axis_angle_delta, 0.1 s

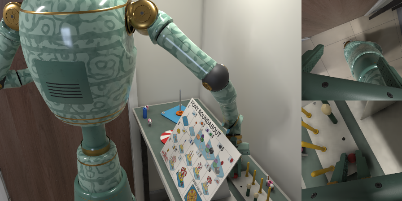R -18 -593 36, -52 -12 -85, -21 98 -1, 17. L 236 198 177, 21 -3 -98, -12 -99 0, 110. Base. Camera -1016 -500 866, 86 21 -46, 22 -98 -4

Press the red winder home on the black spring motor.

right position: 0.4 0.3 2.0; rotation: 0.15 0.69 -0.70 0.7; gripper: 0.8
left position: 0.0 0.0 0.0
base: 0.0 0.0 0.0
